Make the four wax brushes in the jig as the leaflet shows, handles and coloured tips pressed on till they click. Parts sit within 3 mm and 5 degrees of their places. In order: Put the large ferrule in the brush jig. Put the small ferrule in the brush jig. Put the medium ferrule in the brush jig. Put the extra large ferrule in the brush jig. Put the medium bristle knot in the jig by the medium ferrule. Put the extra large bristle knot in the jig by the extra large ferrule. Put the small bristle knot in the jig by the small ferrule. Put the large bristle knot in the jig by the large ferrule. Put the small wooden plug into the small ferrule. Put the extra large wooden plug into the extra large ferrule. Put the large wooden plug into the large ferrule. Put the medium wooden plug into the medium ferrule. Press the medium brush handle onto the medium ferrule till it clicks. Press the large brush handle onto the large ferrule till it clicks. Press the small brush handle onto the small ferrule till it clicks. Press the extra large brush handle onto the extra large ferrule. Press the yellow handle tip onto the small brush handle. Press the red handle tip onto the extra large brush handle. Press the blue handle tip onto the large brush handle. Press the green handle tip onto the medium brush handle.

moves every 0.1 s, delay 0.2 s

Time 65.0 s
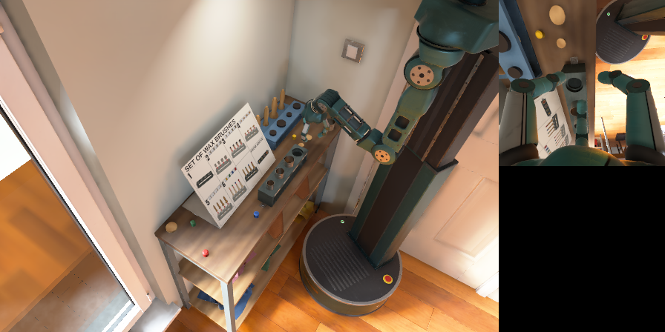C551 R565771516500600500537500407059t500462652i533519652m467519653e621735463

hold
hold
R506503509500504500500
R513507520500508500500
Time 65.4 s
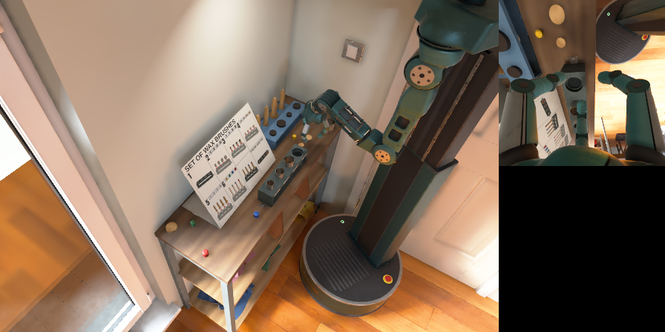C551 R565771516500600500538500407059t500462652i533519652m467519653e621735463

R522512535500515500500
R529516546500520500500
R534519554500523500500
R536520557501524500500
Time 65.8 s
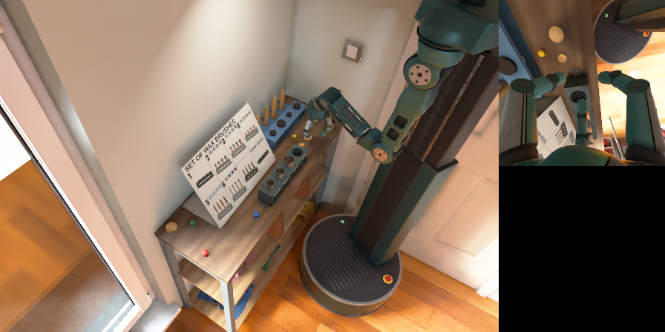C551 R571775526500600499523499403059t500462652i533519652m467519653e621735464

R536522558501525499500
R536522557501525499500
R534520553501523499500
R530519547501520499500
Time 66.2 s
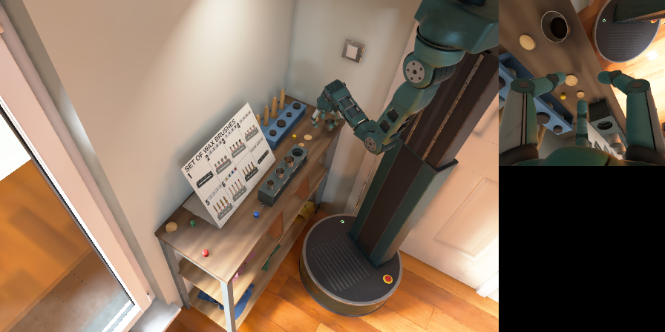C551 R588784552500600499485499401059t500462652i533519652m467519653e615733476

R520518533502516500500
R511516518502512500500
R504510506501507499500
R501503502501503499500
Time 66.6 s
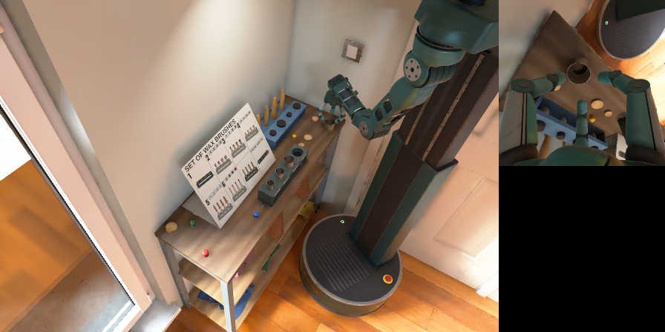C551 R597792566499600499462499407059t500462652i533519652m467519653e614730488

hold
hold
R500507500
R500513500
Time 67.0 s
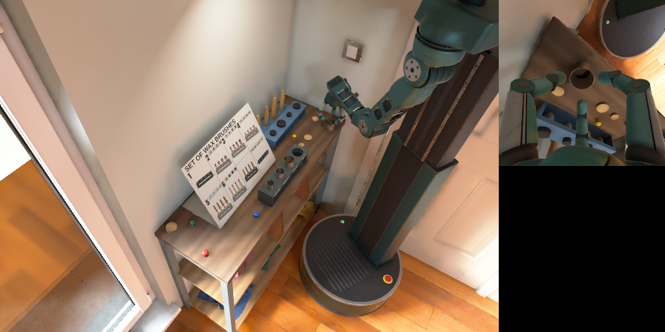C551 R597793566500600500460500409059t500462652i533519652m467519653e613730488

R500517499
R500517500
R500515500
R500511500
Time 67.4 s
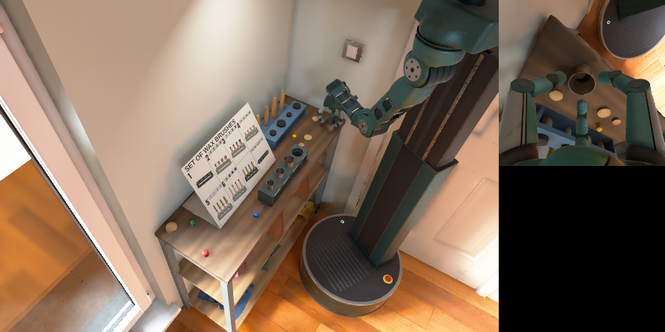C551 R597799566500600500460500408059t500462652i533519652m467519653e613730489

R500506500
hold
hold
hold
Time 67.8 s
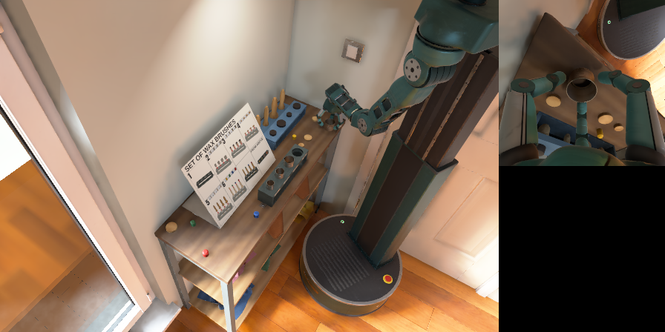C551 R597802566500600500460500408059t500462652i533519652m467519653e613729490

Rt500504501i496498501m505497500
hold
Rt500504500i496498500m505497499
Rt500506500i495497500m505497500
Rt500506500i495497500m505497500
Rt500505500i495497500
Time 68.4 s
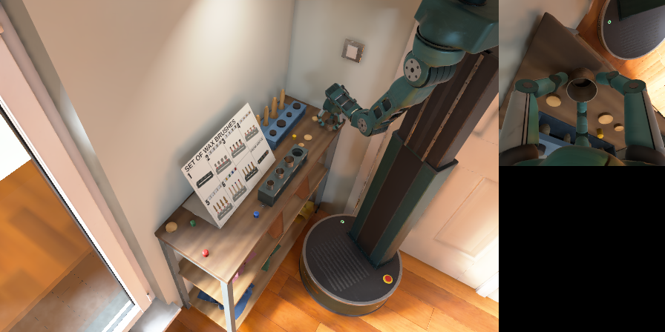C551 R597802566500600500460500408049t500467653i529517653m472516652e613729490

Rt500505498i493496497m506496497
Rt500515494i481489491m519489491
Rt500524489i471483483m529483483
Rt500526487i469482481m531482481
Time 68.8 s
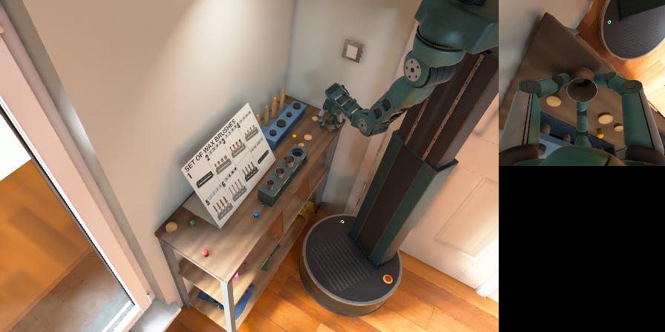C551 R597802566500600500460500408043t500470653i526515652m475514652e613729490

R499495499
R498487497500499500500t500525488i470483482
R491480488500497500500
R481478474500496500500
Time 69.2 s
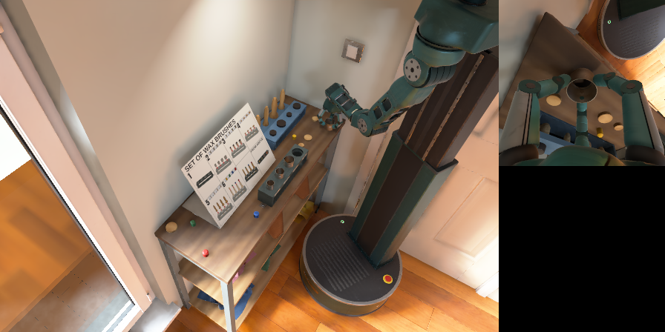C551 R597801566500600500460500408041t500471652i525514652m475514652e613729489

R470479461500495500500
R464480453500494500500
R462481451499494500500
R462481450499494500500
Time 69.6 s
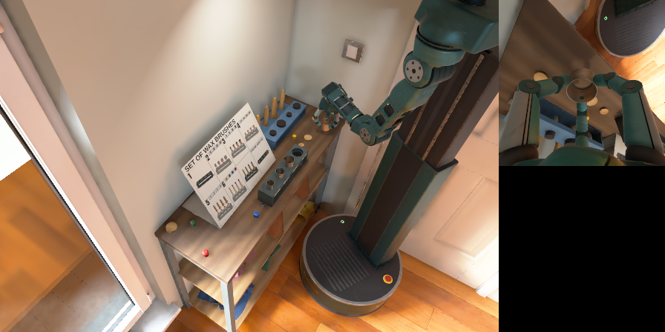C551 R586791552500600501467501406041t500471652i525514652m475514652e614733478

R462481451499494500500
R462481451499494500500
R461481451499494500500
R462481452499495500500
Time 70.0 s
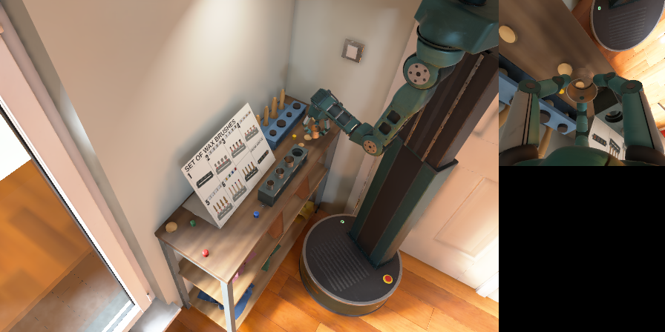C551 R572784535500600501474501404041t500471652i525514652m475514652e614734471

R466483457499495501500
R472487465499496501500
R480495474499496500500
R487502483499497500500
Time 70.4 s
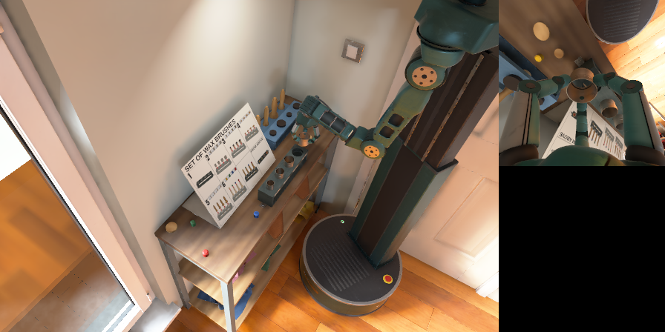C551 R557776515500600501482501402041t500471652i525514652m475514652e611734467

R493507491499498500500
R497507497
R499505500
R500503500
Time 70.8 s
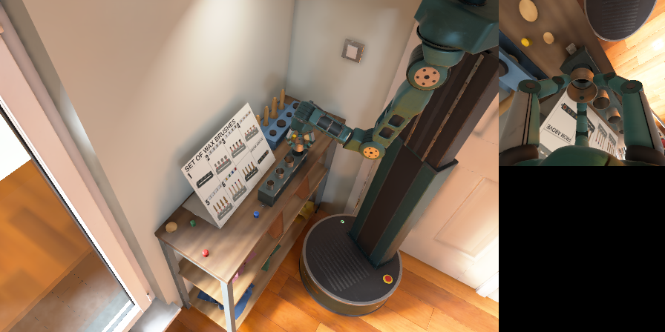C551 R553778510500600501485501401041t500471652i525514652m475514652e610734467

hold
hold
hold
R500506500
R500512500
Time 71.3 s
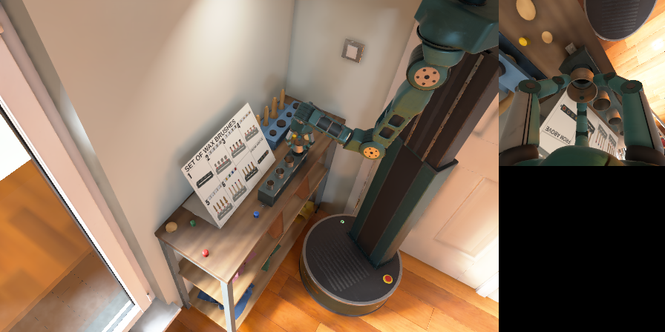C551 R553779510500600500485500401041t500471652i525514652m475514652e610734467

R500514499
R500512500
R500510500
R500509500
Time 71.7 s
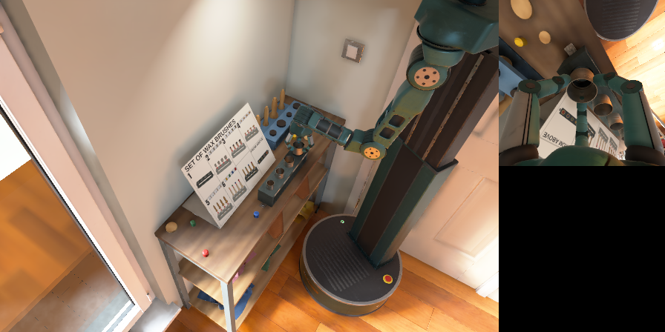C551 R553784510500600500485500401041t500471652i525514652m475514652e610734466

R500509500i470484483m531481481
R500508500
R500505500
hold
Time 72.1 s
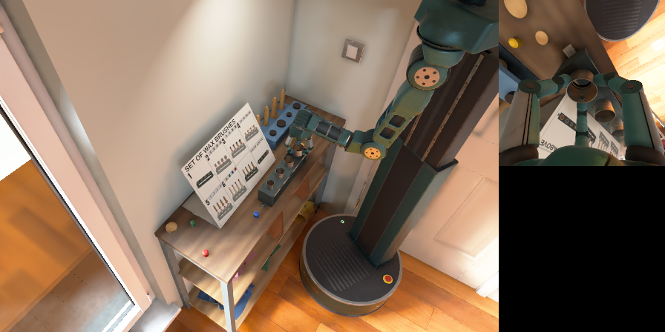C551 R553787510500600500485500401041t500471652i525514652m475514652e611734466

hold
R500501500t500513495i483491493m517490492
R500500500t500501500i499500500m501500500
Rt500499500i501500500m499500500
Rt500499500i501501500m499501500
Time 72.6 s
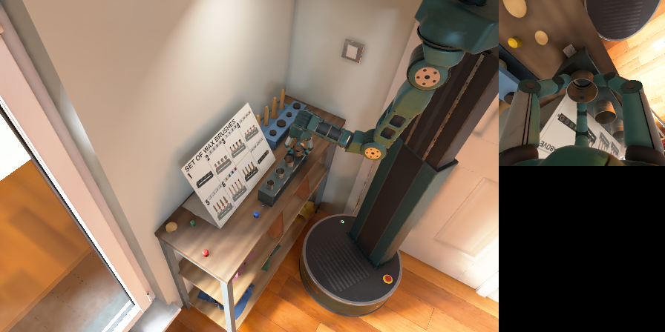C551 R553787510500600501485500401041t500471652i525515652m475514652e611734466

Rt500498500i501501500m499501500
Rt500498500i502501500m498501500
R500498500t500494500i505503500m494503500
R500496500
R500491500
R500487500
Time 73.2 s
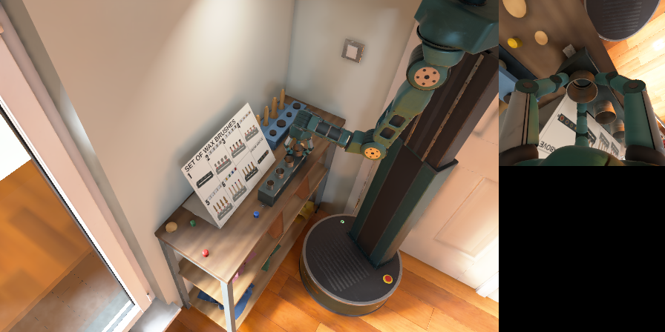C551 R553787510500600500485500401054t500465652i530517652m470517652e611734466

R500484500
R500484500
R500490500
R500496500
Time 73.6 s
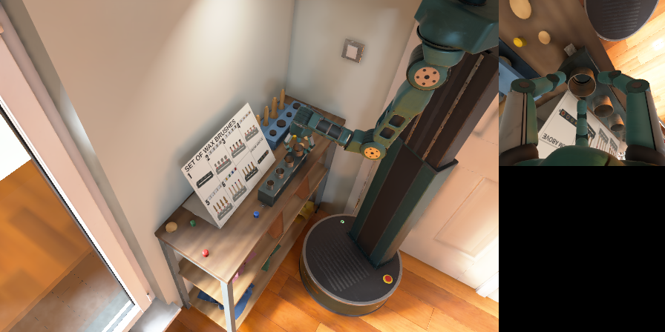C551 R553782510500600500485500401059t500463652i532519652m467519652e610734467

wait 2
Rt500497501i502501501m498501501
Rt500486503i512507503m488507503
Rt500472503i526515503m474515503
Rt500465501i534520500m466520500
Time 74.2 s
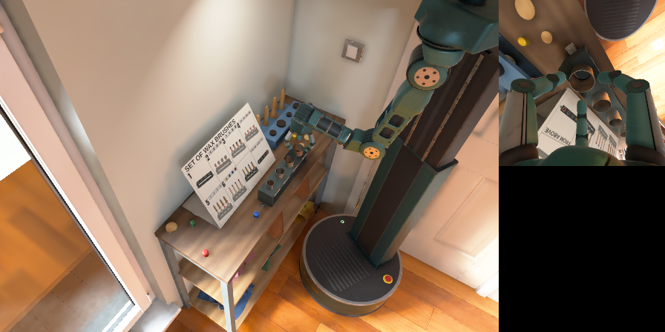C551 R553780510500600500485500401060t500462652i533519652m467519652e610734467

Rt500470498i529517497m471516497
Rt500481497
Rt500489498
Rt500495498
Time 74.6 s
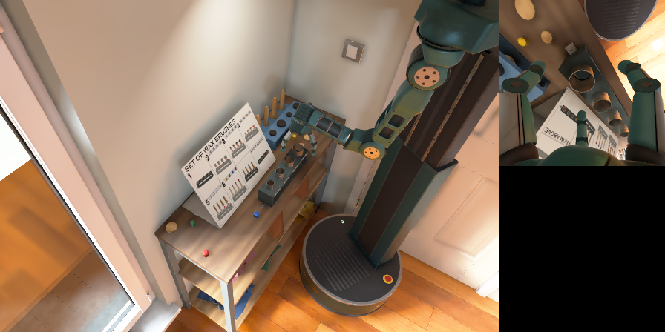C551 R553780510500600500485500401142t500422654i569540654m431540654e610734467

hold
Rt500501500
R498500502499499500500t500508500i495497500m505497500
R495499506499498500500t500513500i490494500m509495500
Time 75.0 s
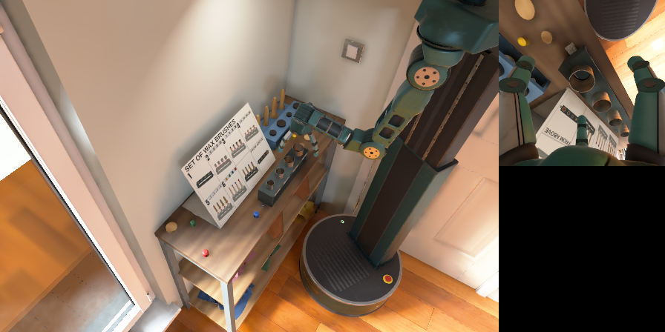C551 R553780510500600500485500401148t500415652i573542653m427542653e610734467

R492497510500498500500t500512500i490494500m510494500
R491497512500497500500t500509500i491495500m509495500
R491498512500497500500t500506500i491495499m509495499
R491498512500497500500t500504500i491495500m509495500
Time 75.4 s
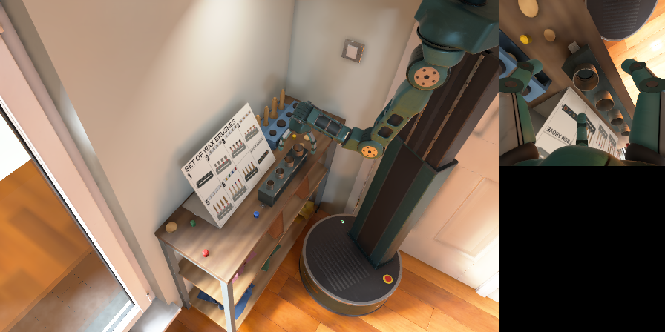C551 R551779513500600500487500401128t500428653i562536653m437536653e607733469

R491498512500497500500t500505500i490494500m509495500
R491499512500497500500t500506500i490494500m510494500
R490499512t500508500i490494500m510494500
R490500512500498500500t500508500i490494500m510494500
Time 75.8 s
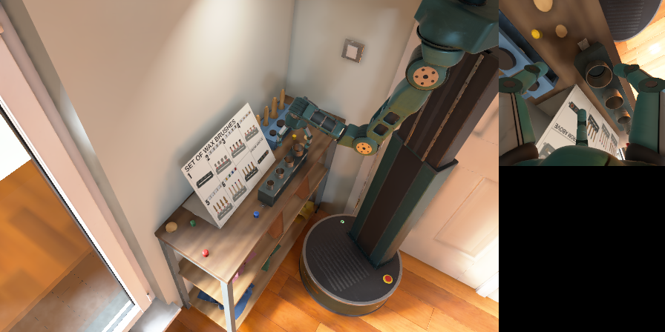C551 R547779518500600499491499400107t500435653i551530653m448530653e603732471

R491501512500497500500t500508500i490494497m510494498
R491501512500497501500t500508500i490494492m510494493
R492502512500497501500t500508500i490494488m510494489
R492502512t500510499i489494487m511494486
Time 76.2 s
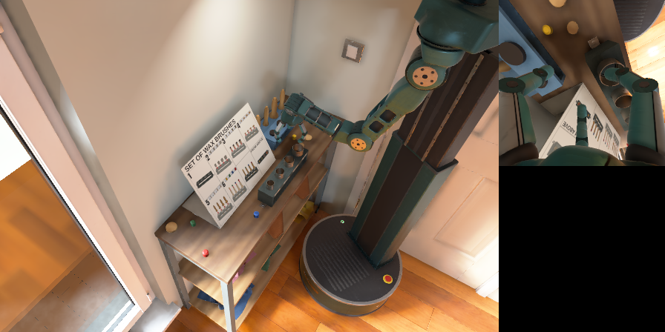C551 R543779523500600499495499400080t500445653i539522651m461523652e599730475

R492503512500498500500t500512493i496498493m508495490
R492503512500498500500t500512489i497498496m503498495
R493503513500498501500t500512486i498499498m502499498
R493503513501498501500t500510492i500500499
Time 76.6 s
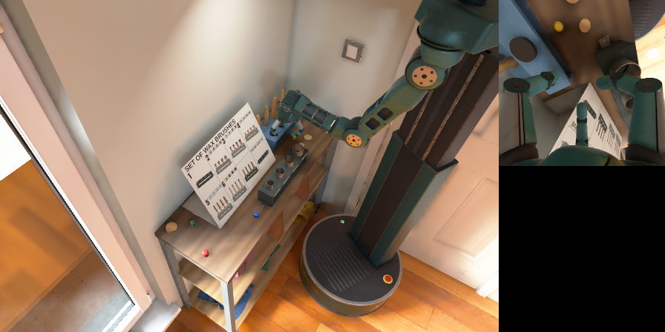C551 R540780527500600499498499400055t500456651i528516638m473516638e596729477

R493503513501497501500t500505500i494497497m507496497
R492503512t500496504i499499500m501500501
R491504511500498500500t500499498m499500501
R490504511500498500500t500502495
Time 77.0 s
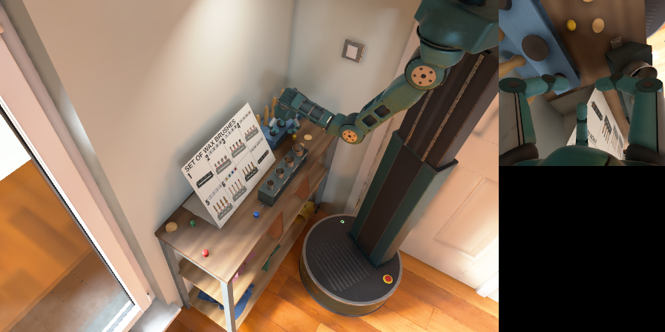C551 R537781533499600499502499400041t500469640i525514636m477513635e593727481

R490504510500498501500t500506496i493496497m506497497
R489503510500498501500t500501498i501500500m499500500
R489504509500497500500t500500499
R489506508500497500500
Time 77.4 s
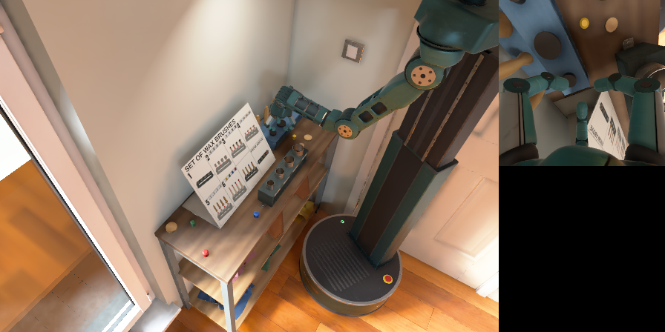C551 R533783538499600499504499400037t500471637i522513635m478513635e589724484

R491508506501497500500
R493511504501496499500
R495509502
R498505500501498500500
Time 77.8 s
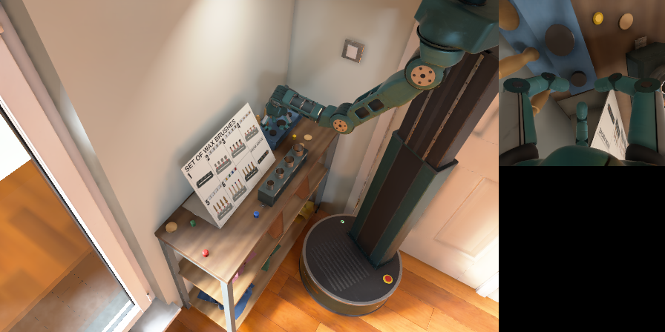C551 R529785541499600499508499400042t500470636i525515636m475514636e586722487

hold
hold
hold
R500506500
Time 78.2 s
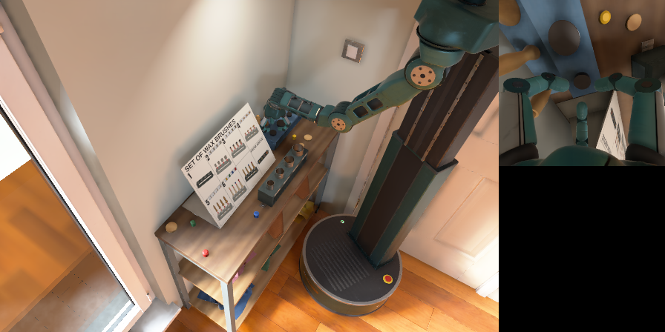C551 R528788541500600500511500401043t500470636i526515636m475515636e584721487

R500513500
R501517500
R500517500
R500514500
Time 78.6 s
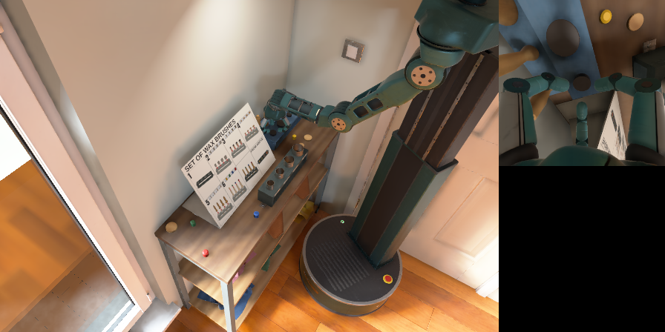C551 R528791541500600500512500401043t500470636i526515636m475515636e584720488

R500510499
R501506499
R500502500
hold
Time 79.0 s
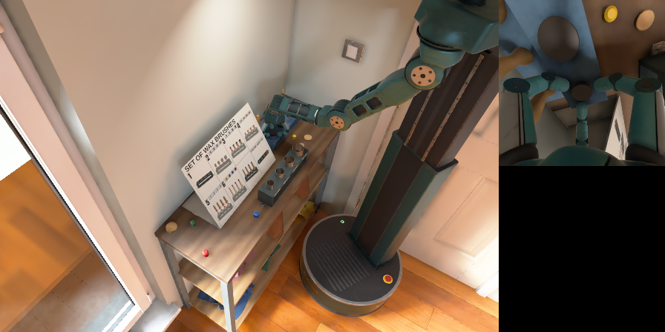C551 R528796541500600500511500401043t500470636i526515636m475515636e583720488

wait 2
Rt500503500i498499500m502499500
Rt500506500i496498500m504498500
hold
Ri496498500m504498500
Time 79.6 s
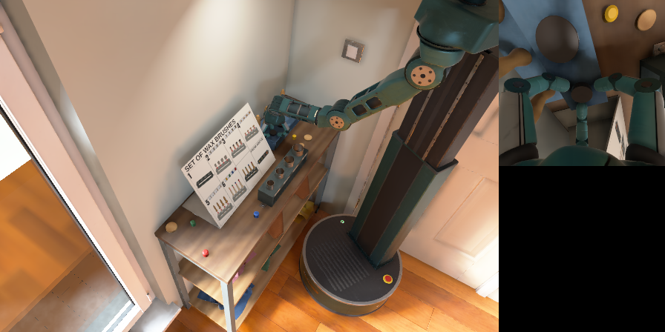C551 R528797541500600500511500401038t500473636i524514636m476514636e583720488

Rt500502500i496498500m504498500
Rt500502500i496498500m504498500
Rt500503500i496498500m504498500
Rt500500499i498499499m502499499
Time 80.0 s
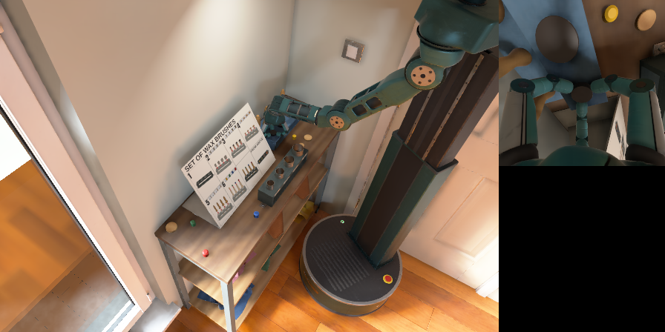C551 R528797541500600500511500401029t500477636i520511637m480511637e583720488

Rt500503497i493496495m507496495
Rt500507495i489493492m512493492
R500498500t500508496i488493492m512493492
R500489500
R500478500
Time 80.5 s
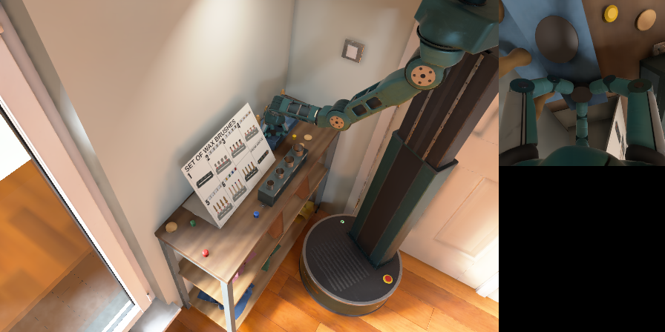C551 R528797541500600500511500401027t500477635i518511635m482511636e583720488

R500466500500499500500
R501460496499497501500
R505462479499489501500
R510469460499480501500
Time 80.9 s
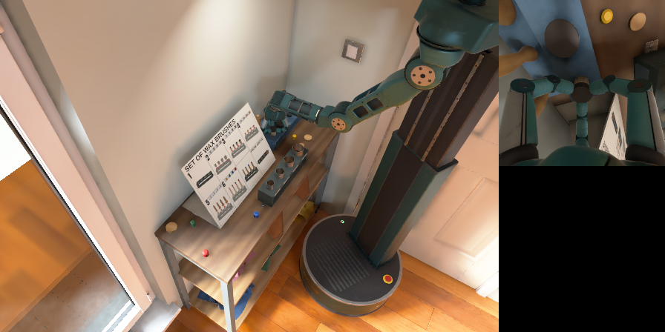C551 R528789541500600500512500401027t500478635i518511635m482511636e585721487

R509477443500477500500
R506482434500478500500
R503485430500480499500
R501486430500480498500
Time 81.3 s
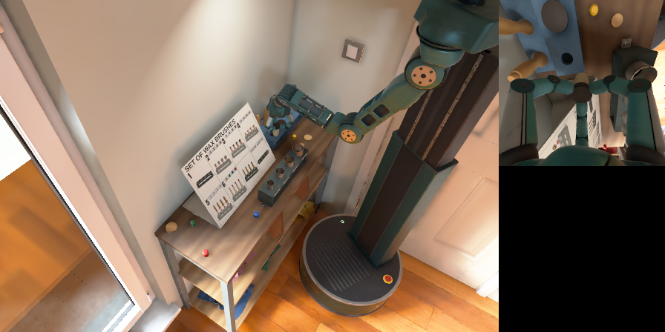C551 R531774524498600500537501407027t500478635i518511635m482511636e597730475

R501487432500480498500
R502487434499480499500
R502489443499483499500
R502493455499486499500
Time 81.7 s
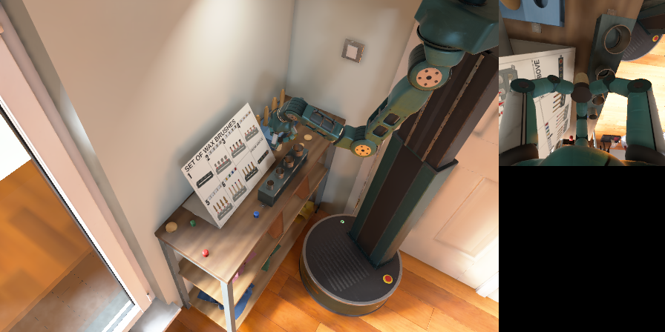C551 R531768496500600501561501421027t500478635i518511635m482511636e604733465

R501500470499488500500
R500506482499490500500
R500509492
R500509497
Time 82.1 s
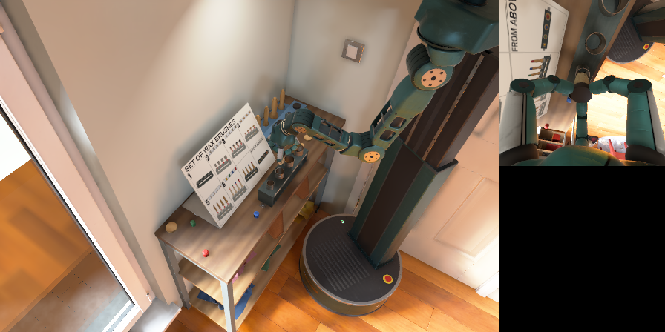C551 R532766480500600501574500433027t500478635i518511635m482511636e606733463

hold
hold
R500500500500499500500
hold
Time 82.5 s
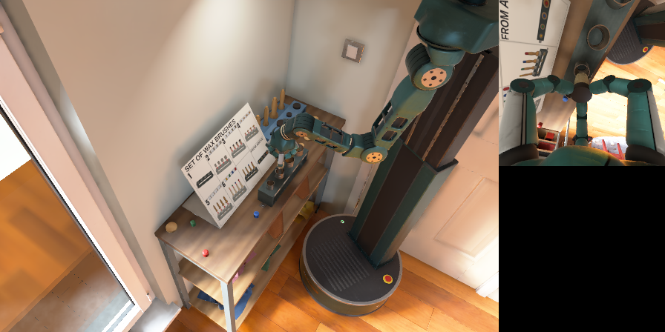C551 R532769478500600500577500437027t500478635i518511635m482511636e608734462

hold
R500507501
R500514500
R501518500
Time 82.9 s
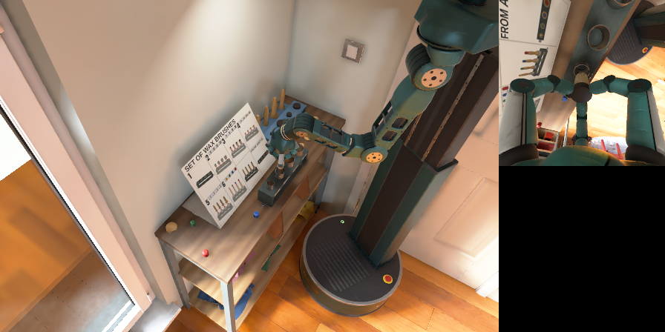C551 R532769478500600500578500438027t500478635i518511635m482511636e608734462

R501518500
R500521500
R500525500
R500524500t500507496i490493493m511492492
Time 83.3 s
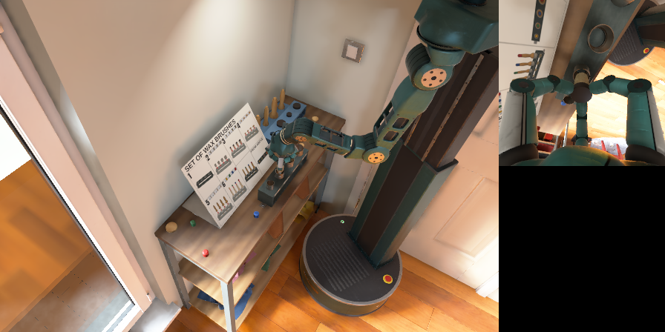C551 R532776478500600500578500437027t500478635i518511635m482511636e610734462

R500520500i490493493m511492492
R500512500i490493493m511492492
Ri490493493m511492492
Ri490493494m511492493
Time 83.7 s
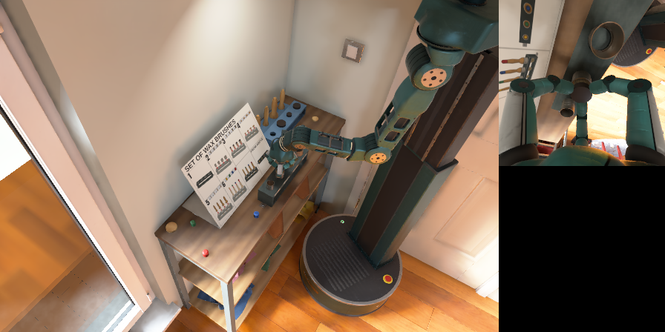C551 R532786478501600500578500438027t500478635i518511635m482511636e611734462

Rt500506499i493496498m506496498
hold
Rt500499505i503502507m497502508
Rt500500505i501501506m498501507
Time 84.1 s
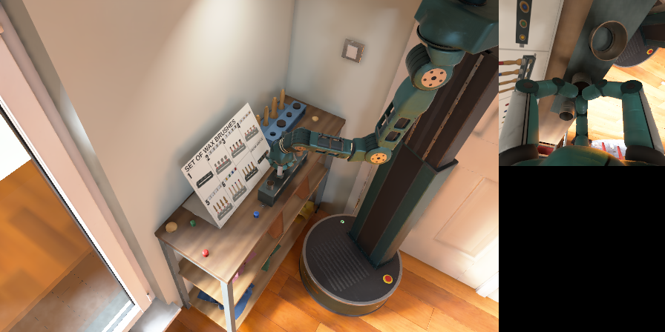C551 R532786478500600500578500437004t500487632i508505630m493504629e611734462

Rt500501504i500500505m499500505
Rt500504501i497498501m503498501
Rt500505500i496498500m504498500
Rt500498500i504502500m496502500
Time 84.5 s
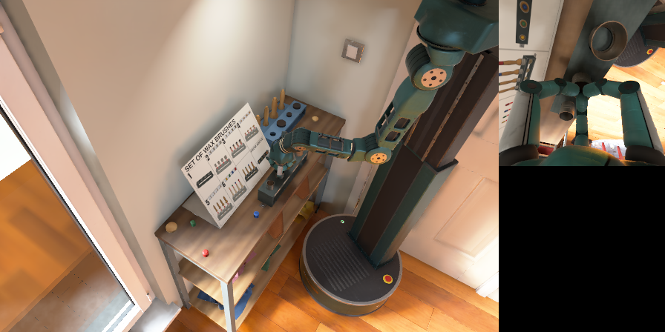C551 R532786478500600500578500437005t500488637i509505637m491505636e611734462

Rt500491500i509505500m490506500
R500499500t500485501i514508500m486508500
Rt500483501i516509500m484509500
Rt500486501i513508501m487508501
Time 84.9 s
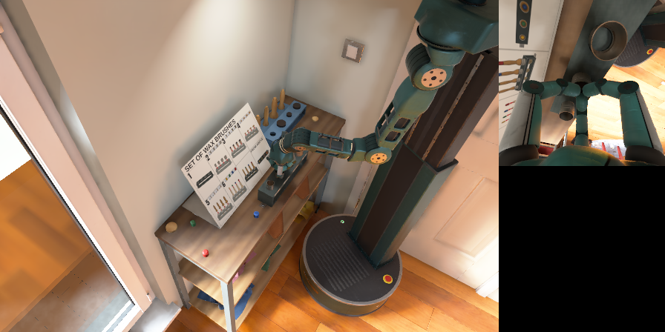C551 R532786478500600500578500437009t500486637i511506637m489506636e611734462

hold
hold
R500498500
R500496500500501500500
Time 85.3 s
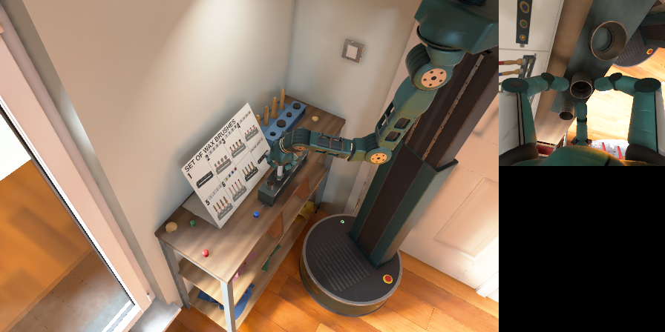C551 R532786478500600500578500437047t500468638i527516637m473516637e611734462

R500490502500503500500
R500485508500505500500
R502487526500510500500
R503494544500514500500
